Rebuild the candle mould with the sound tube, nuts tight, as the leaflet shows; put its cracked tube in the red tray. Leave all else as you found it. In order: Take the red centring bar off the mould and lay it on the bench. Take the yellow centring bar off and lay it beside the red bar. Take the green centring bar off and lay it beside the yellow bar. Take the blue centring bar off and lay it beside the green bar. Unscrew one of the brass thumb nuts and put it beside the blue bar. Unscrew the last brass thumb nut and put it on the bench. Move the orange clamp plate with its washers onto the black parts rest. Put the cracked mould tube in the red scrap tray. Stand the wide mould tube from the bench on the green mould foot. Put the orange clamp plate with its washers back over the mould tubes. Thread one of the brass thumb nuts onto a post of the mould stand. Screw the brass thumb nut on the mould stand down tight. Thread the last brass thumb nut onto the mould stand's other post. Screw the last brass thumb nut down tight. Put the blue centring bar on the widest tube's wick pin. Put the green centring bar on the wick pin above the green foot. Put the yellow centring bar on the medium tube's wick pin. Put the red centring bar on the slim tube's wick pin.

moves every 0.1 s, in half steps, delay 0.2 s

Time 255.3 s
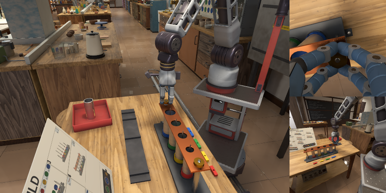C529 R520606433500600500515500599000t519495645i518505646m482506646r482494645e575479477

R500498500500526500500
hold
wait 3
R500496500
hold
hold
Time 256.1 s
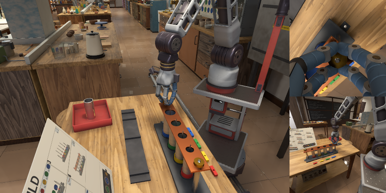C529 R520606433500600500563500578000t519495645i518505646m482506646r482494646e575479477

R500496500500496500500
R500496500500490500500t499504498i500492496m500492496r500508496
R500496500500480500500t499496500i500502499m500501499r500499499
R500496500500464500500t499491501i500508501m500508501r500493501
R500496500500430500500t499491501i500509501m500509501r500492501
R500496500500400500500t499492501i500508501m500509501r500493501
R500500500500386500500t499495501m500507501r500496500
